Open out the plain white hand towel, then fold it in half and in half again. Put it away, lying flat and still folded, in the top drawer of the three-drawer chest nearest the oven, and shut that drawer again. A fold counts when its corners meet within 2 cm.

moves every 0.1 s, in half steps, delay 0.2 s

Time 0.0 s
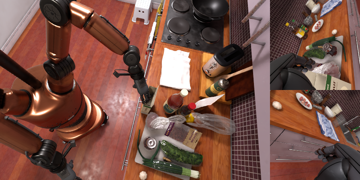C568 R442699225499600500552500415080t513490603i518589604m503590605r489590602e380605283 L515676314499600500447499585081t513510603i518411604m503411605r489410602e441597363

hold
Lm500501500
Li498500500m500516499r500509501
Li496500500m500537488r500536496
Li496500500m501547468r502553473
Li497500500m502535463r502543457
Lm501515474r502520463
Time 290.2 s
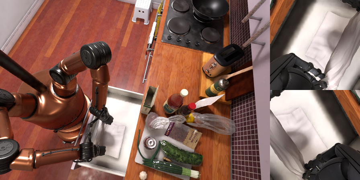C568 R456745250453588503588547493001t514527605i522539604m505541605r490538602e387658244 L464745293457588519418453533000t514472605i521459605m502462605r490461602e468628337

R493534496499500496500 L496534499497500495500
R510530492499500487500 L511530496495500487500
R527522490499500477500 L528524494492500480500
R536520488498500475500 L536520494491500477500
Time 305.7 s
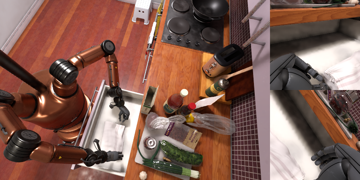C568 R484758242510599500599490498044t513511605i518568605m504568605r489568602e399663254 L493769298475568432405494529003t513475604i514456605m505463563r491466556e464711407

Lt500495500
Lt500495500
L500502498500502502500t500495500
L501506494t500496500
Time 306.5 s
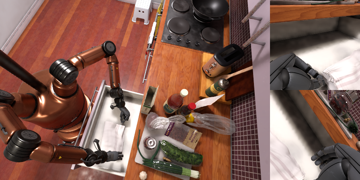C568 R484758242510599500599490498044t513511605i518568605m504568605r489568602e399663254 L493771296471568433406491532000t513466604i514456606m505463563r491466556e465711406

L497502487t500496499i501505498m500500497r500500498e500518492
L495500487t500496499i500502499m500500497r500500498e497518493
L495496487t500496499i500499500m500500498e497518493
L497494487t501492498i501504498m500500501r500499500e497518495
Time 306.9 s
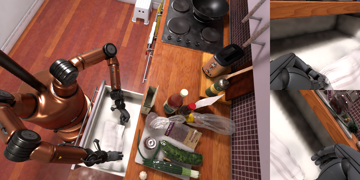C568 R484758242510599500599490498044t513511605i518568605m504568605r489568602e399663254 L493772293469568433406490533000t512468605i515460605m505463559r491466553e466714404

L496492489t501486496i502510496m501500500r500499500e497514495
L496490489t502482493i503514493m500500498r500499498e497512495
L496490491i502515493e499508496
L497492493t503483494m500500497e500504498
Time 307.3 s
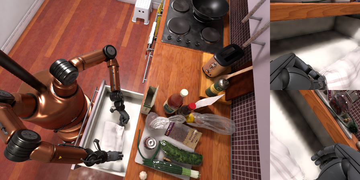C568 R484758242510599500599490498044t513511605i518568605m504568605r489568602e399663254 L492770290469568433406490533000t512467605i516461604m506463558r491465552e466717403

Li503515493r500499498e500502498
Lm500500498
Lm500499498r500499498
Lr500500498
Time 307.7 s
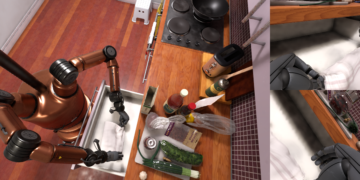C568 R484758242510599500599490498044t513511605i518568605m504568605r489568602e399663254 L492769289469568433406490533000t509466604i515460604m505463555r491465550e466718402

hold
L498498500t505487495i502510495m500500501r500501500
L496498499t504499498i500498499m500501504r500501504
L496500501t503509500i498486501m500499506r500500506
L496500501t502511500i498486500m500501507r500500506
L496498501m500501505r500501504
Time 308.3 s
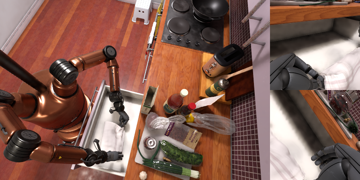C568 R484758242510599500599490498044t513511605i518568605m504568605r489568602e399663254 L491769289469568433406490533000t510466604i514458605m505463555r491465548e466718402

L496498501m500501503r500502503
L498500501r500501502
hold
hold
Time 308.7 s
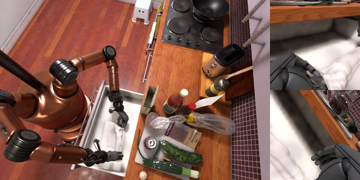C568 R484758242510599500599490498044t513511605i518568605m504568605r489568602e399663254 L490769289469568433406490533009t512476604i513445605m505464562r491466555e465719402

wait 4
L496500499
L493500496
L493502496
L495504497
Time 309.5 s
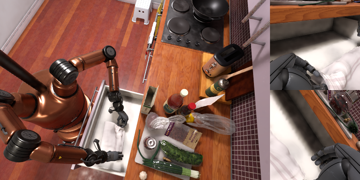C568 R484758242510599500599490498044t513511605i518568605m504568605r489568602e399663254 L490769289469568433406490533010t512476604i513445605m506463562r491466556e465719402

L496508499
L498508500
L500508500
L500508500
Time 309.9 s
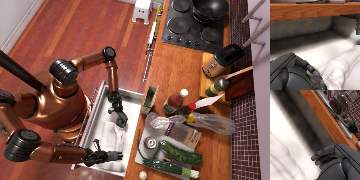C568 R484758242510599500599490498044t513511605i518568605m504568605r489568602e399663254 L489770289469568433406490533010t512476604i513445605m505463562r491466556e464721402

hold
hold
L500500500
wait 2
L500494500
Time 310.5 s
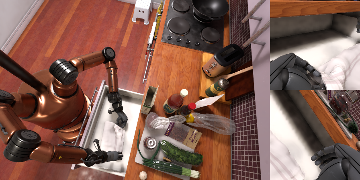C568 R483758242510599500599490498044t513511605i518568605m504568605r489568602e399663254 L489772289469568433406490533010t512476604i513445605m505463562r491466556e463722402

L500490500
L500488500
L500488500
L500488498
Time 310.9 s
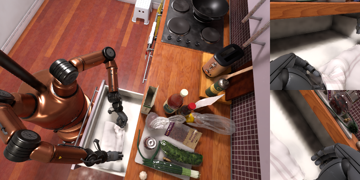C568 R484758242510599500599490498044t513511605i518568605m504568605r489568602e399663254 L489771289469568433406490533010t512476604i513445605m506463562r491466556e464721402

L500490498
L498492500
hold
hold
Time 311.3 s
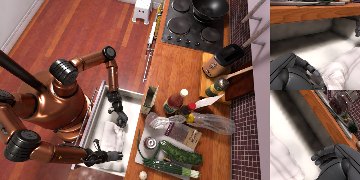C568 R484758242510599500599490498044t513511605i518568605m504568605r489568602e399663254 L489769288469568433406490533010t512476604i513445605m505463562r491466556e464720402

L500500500
Lt500506500i500494500
L498500500
L496500501
L495500503
L494498501
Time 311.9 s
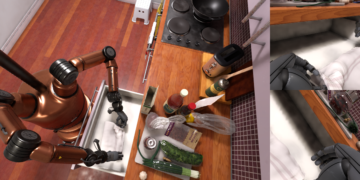C568 R484758242510599500599490498044t513511605i518568605m504568605r489568602e399663254 L489768288469568433406490533016t512480604i513441605m505463562r491466556e464720402

L494498501
L496500501
hold
hold
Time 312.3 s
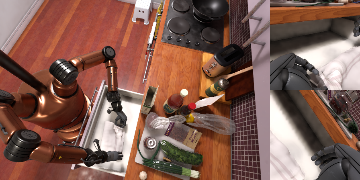C568 R484758242510599500599490498044t513511605i518568605m504568605r489568602e399663254 L488768289469568433406490533018t512482604i513439605m505463562r491466556e463721403

hold
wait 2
L500500500501496506500t500497500i500501500
L500500500501490513500t501492499i501506499m500500499r500500498
L500500498502484517500t501487497i501512498m500500497
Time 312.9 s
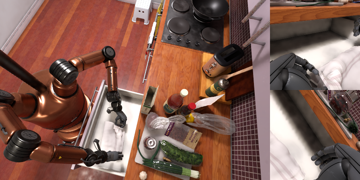C568 R484758242510599500599490498044t513511605i518568605m504568605r489568602e399663254 L487768289469568433406490533018t512482604i513439605m505463562r491466556e463721403

L500500498503482521500t501487497i501513498r500500497
L500500498503480523500t501490498i501510498m500500497
L500502498503480523500i501504499m500500497r500500498
L500504498501484521500t500499501i500500501r500500498e506504491
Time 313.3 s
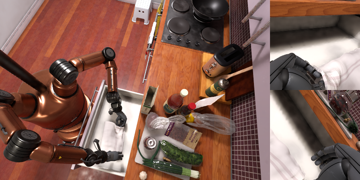C568 R483758242510599500599490498044t513511605i518568605m504568605r489568602e399663254 L488769288468564430405475521000t513469602i514451603m506463559r491466553e463722401

L500504498502488517500t499502501i499497501m500500497r500500498
L498508500502492509500t499504502i499497502r500500498
L496508499r500499498
L496508499500500500500i500498501m500500501r500499500
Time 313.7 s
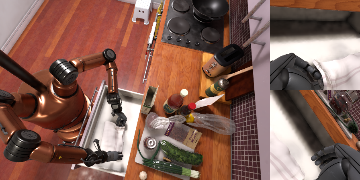C568 R484758242510599500599490498044t513511605i518568605m504568605r489568602e399663254 L488769288467561428408462510000t513467602i514452603m506463556r491466551e464724399

L499508498m500500502r500500501
Lm500500503r500500502
L500500500m500500503r500500502
Lt500501500r500500502
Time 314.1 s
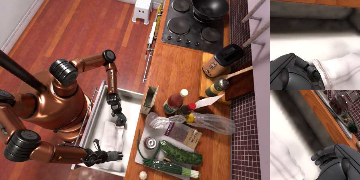C568 R484758242510599500599490498044t513511605i518568605m504568605r489568602e399663254 L487771287467561428408461509001t512470604i514449605m506463557r491465550e464726399

Li499499500m500500502
Lr500501502
hold
Lm500500501
L500494500
L502490499
L504488499t500501501
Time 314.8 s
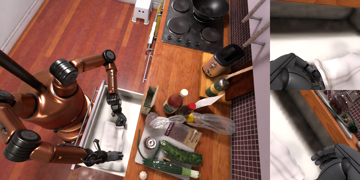C568 R484758242510599500599490498044t513511605i518568605m504568605r489568602e399663254 L487771287467561428408462509002t512471604i513448605m506464560r491466554e464726399

L504488499
hold
Lt501508500i500494500m499500502r500500502
hold
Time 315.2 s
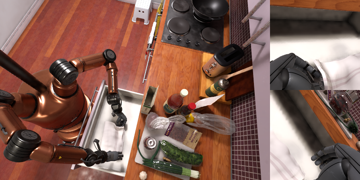C568 R484758242510599500599490498044t513511605i518568605m504568605r489568602e399663254 L488769287467561428408462509003t512472604i513448605m506464561r491466554e465724399

Lt500506500
hold
Lt500502500i500499501
Lt500502500i500498501
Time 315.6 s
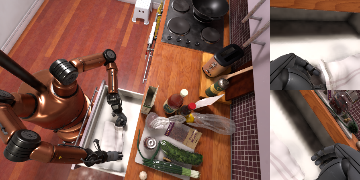C568 R484758242510599500599490498044t513511605i518568605m504568605r489568602e399663254 L488769287467561428408462509013t513479604i513443605m505464562r491466556e465724399

L502498500
L504498499
L504500499
L504500499
hold
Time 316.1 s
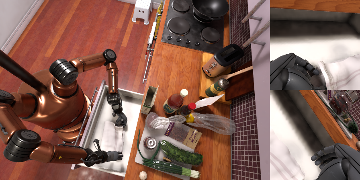C568 R484758242510599500599490498044t513511605i518568605m504568605r489568602e399663254 L489769287467561428408461509016t513481604i513440606m505464562r491466556e465724399

L502498500
hold
L500500500
hold
hold
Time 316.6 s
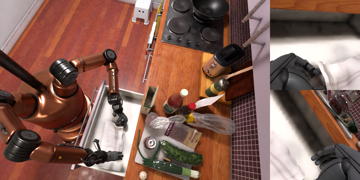C568 R484758242510599500599490498044t513511605i518568605m504568605r489568602e399663254 L489769287467561428408461509016t513481604i513440606m505464562r491466556e466724398

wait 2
L500500500498500491500
L502500500496500483500
L501502502493500476500
L501504502492500472500
L500506500495500478500
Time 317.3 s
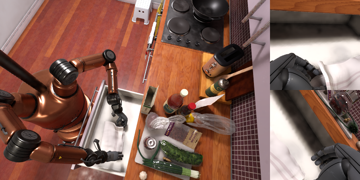C568 R484758242510599500599490498044t513511605i518568605m504568605r489568602e399663254 L490769287471562427406468510016t513481604i513440606m505464562r491466556e463726399

L500508500498500489500
L500510500499500496500
L500510502
L500508502
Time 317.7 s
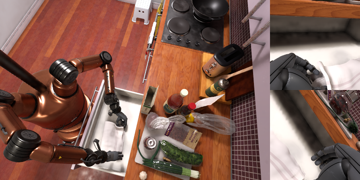C568 R483758242510599500599490498044t513511605i518568605m504568605r489568602e399663254 L490770287480563425402482511016t513481604i513440606m505464562r491466556e456733400

L500506500
hold
L500500500
hold
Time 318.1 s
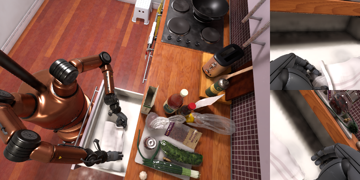C568 R483758242510599500599490498044t513511605i518568605m504568605r489568602e399663254 L490772287481563424402483511016t513481604i513440606m505464562r491466556e455734400

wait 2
Lt500494500i500506500
hold
Li500507500
Lt500496500i500507500
Lt500496500i500507500
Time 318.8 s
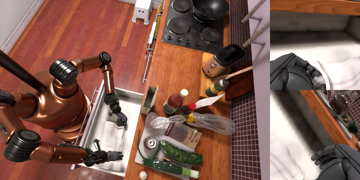C568 R484758242510599500599490498044t513511605i518568605m504568605r489568602e399663254 L490772287481563424402483511010t513477605i513444606m505464562r491466556e455734400

Lt500496500i501508499
Lt500495500i501508499
Lt500495500i501506499
Lt500495500i501505499
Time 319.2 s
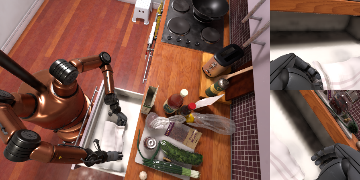C568 R484758242510599500599490498044t513511605i518568605m504568605r489568602e399663254 L490772287481563424402483511001t513472605i514454606m505464562r491466556e455734400

Lt500493499i501506498
Lt500492499
Lt500495499i500504499
Lt500490497i501510497m500500499r500500499
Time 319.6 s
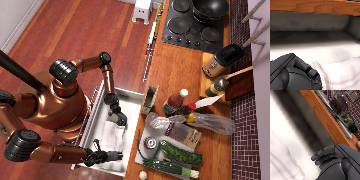C568 R484758242510599500599490498044t513511605i518568605m504568605r489568602e399663254 L490772287481563424402483511000t513470605i514455606m505464562r491466556e455734400

Lt501485494i502516494m501500497r500500497
Lt502482493i504518492
Li501518492m500500497
Lm500500497r500500498
Lr500500498
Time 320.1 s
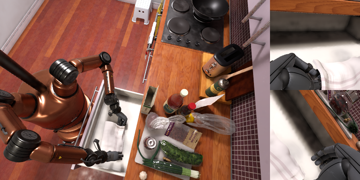C568 R484758242510599500599490498044t513511605i518568605m504568605r489568602e399663254 L490772287481563424402483511000t513469605i518456606m505464561r491466554e455734400

Lm500500497r500500498
Lr500500498
Lm500500497r500500498
Lr500499498
Lm500499498r500499498
hold
Lm500499499r500499499
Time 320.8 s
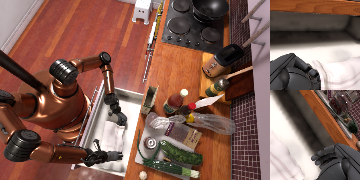C568 R484758242510599500599490498044t513511605i518568605m504568605r489568602e399663254 L490772287481563424402483511000t511468605i515456606m505463555r491466550e455734400

Lr500499499
hold
Lr500499499
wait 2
L504500501501506502500
L508498500501512504500
L511496498501516506500
L513496499503516507500
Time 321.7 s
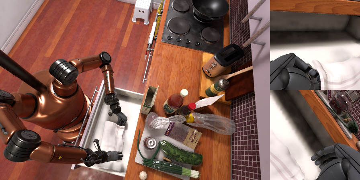C568 R483758242511599500599489498044t513511605i518568605m504568605r489568602e399663254 L491772287479563425402482512000t511468605i515456606m505462553r491464547e456732400

L511498498503516505500
L511498498503514505500
L511498498503514505500
L511496496501514504500
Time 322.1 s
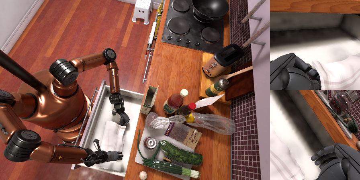C568 R484758242510599500599490498044t513511605i518568605m504568605r489568602e399663254 L493772287468563429405478523000t511468605i515456606m505462553r491464547e466722400

hold
L502498500
hold
hold
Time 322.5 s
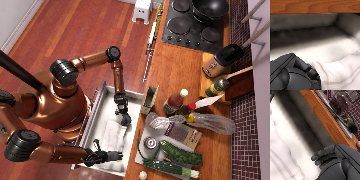C568 R484758242510599500599490498044t513511605i518568605m504568605r489568602e399663254 L495772287460562433408475531000t511468605i515456606m505462553r491464547e473712397

L502498500i502517493
L504496499t502489496i500510496m500500502r500501502
L504496499t502501499i499497499m500500505r500502505
L504496499t502509500i499487500m500501508r500501505
L504494499t502511499i499486499r500501505
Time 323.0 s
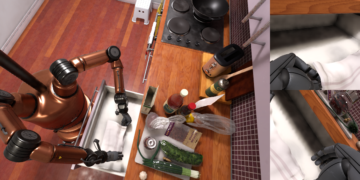C568 R484758242510599500599490498044t513511605i518568605m504568605r489568602e399663254 L495771287460562433408475531000t511469605i514456606m505462553r491464547e473712397

L502492499t501510500i499488500m500501504r500501504
L502492500t500504500i499495500m500500502r500501503
L500494500i500499500
L500496500i500501500
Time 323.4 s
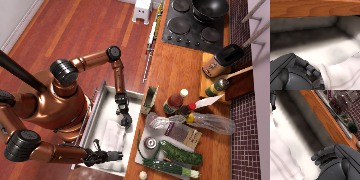C568 R484758242510599500599490498044t513511605i518568605m504568605r489568602e399663254 L496770286460562433408475531012t513478604i513443605m505463561r491466554e474711397

hold
L500498500
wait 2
L499498504
L500498508
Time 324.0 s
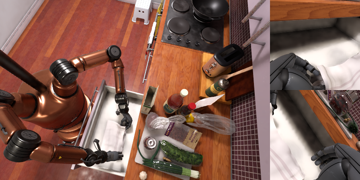C568 R484758242510599500599490498044t513511605i518568605m504568605r489568602e399663254 L496769286460562433408475531014t512479605i513442605m505463562r491466555e474710397

L502498511
L502498511e505478503
L501498513e505476503
L501498513e501484504
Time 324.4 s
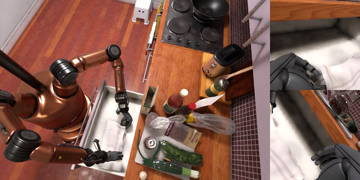C568 R484758242510599500599490498044t513511605i518568605m504568605r489568602e399663254 L496769288460562433408475531014t512479605i513442605m505463562r491466555e474709398

L503494515e495486511
L504492519e495482511
L506492520e498478510
L504492519e498476510
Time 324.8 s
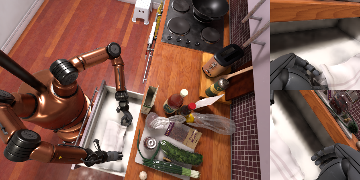C568 R484758242510599500599490498044t513511605i518568605m504568605r489568602e399663254 L497769290460562433408475531014t512479605i513442605m505463562r491466555e474705399

L502490519500502500500e498474510
L500486518502502499500e498472508
L497476514512504491500e498472508
L493466511523506481500e501468504
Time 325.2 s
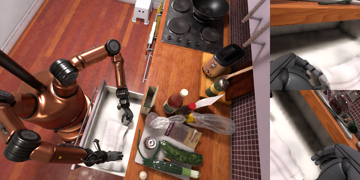C568 R484758242510599500599490498044t513511605i518568605m504568605r489568602e399663254 L498767295460562433408475532014t512479605i513442605m505463562r491466555e474700401

L490462508526508475500
L488460506526508475500
L485460501526506475500
L484462498528506478500
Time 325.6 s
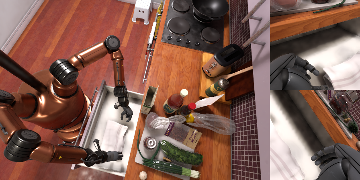C568 R483758242510599500599490498044t513511605i518568605m504568605r489568602e399663254 L497761298466575444407482532014t512479605i513442605m505463562r491466555e474693402

L485462494530506486500
L484460490534506494500
L481460485536506496500
L479460483536504496500
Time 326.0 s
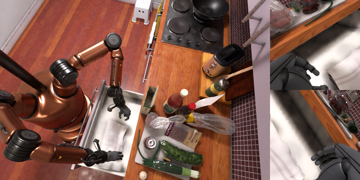C568 R483758242510599500599490498044t513511605i518568605m504568605r489568602e399663254 L494753299476590463407489534014t512479605i513442605m505463562r491466555e478682397

L479460483536504496500
L481460485536504496500
L484466488531504497500
L486474489523502497500
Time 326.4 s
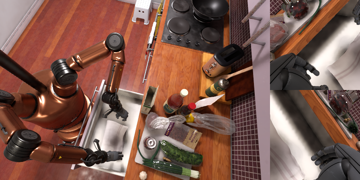C568 R484758242510599500599490498044t513511605i518568605m504568605r489568602e399663254 L490745296478597489407483534014t512479605i513442605m505463562r491466555e484664381

L491486494513502499500
hold
hold
hold
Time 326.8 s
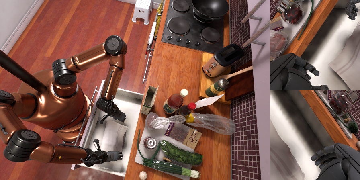C568 R483758242510599500599490498044t513511605i518568605m504568605r489568602e399663254 L487739294481598507408479532014t512479605i513442605m505463562r491466555e485656369

R493478503500500508500 L492512500501498504500
R487452503500500516500 L484526500504498511500
R487432505499502522500 L475538502504496517500
R481432502500504525500 L465548502507496522500
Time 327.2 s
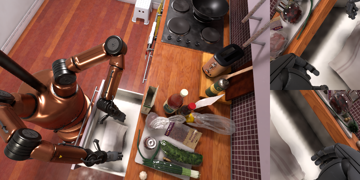C568 R483758242510600500600490498044t513511605i518568605m504568605r489568602e402660258 L487739294480598507408479532014t512479605i513442605m505463562r491466555e486657369

R479430501502502525500 L461554501509496523500
R479432501502502525500 L461556501507496524500
R481432502500504525500 L461556501507494524500e517558488
R481434502500504525500 L461556501507494524500
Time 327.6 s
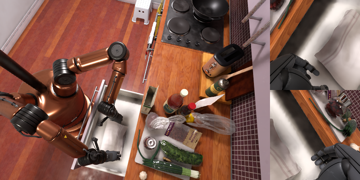C568 R479742243491600501600509497044t513511605i518568605m504568605r489568602e408650278 L479750295464593512412462528014t512479605i513442605m505463562r491466555e490664365

R487454501500502518500 L471548502506496518500
R494480499 L484538500504498511500
L492528500
R500500500 L496524501
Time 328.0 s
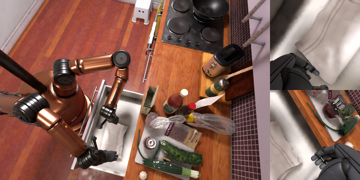C568 R474728243475597501597525494044t513511605i518568605m504568605r489568602e409647287 L471762295449585515418447522014t512479605i513442605m505463562r491466555e493676363

L496522501
L496518501
L493512503
L489506502
